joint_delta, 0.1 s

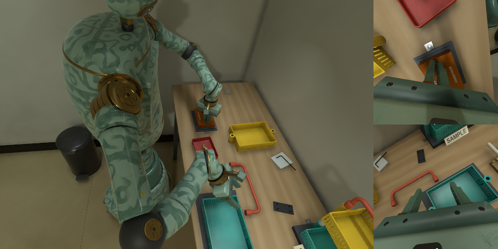R joints 52 70 -80 129 42 -81 -71, 434 -322 141, 63 -13 -77, -19 -98 1, 69. L joints 54 35 -81 109 86 -103 164, 368 130 51, 0 -2 -100, -86 51 -1, 7. Torso joints 390. Base. Camera 209 -665 861, 5 68 -73, 100 0 7

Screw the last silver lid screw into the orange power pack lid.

L503498496498501500426493 B500500500
